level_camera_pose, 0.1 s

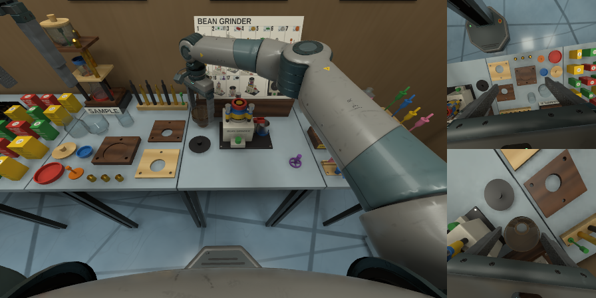R -94 470 568, 0 100 0, -71 0 70, 108. L -410 192 342, 0 100 0, -100 0 -1, 128. Base. Camera 544, 0 79 61, 100 0 0
R476617392500600500429500570108 L397548335500600500400500499128 B500500500

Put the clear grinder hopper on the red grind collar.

R476618392500600500429500570108
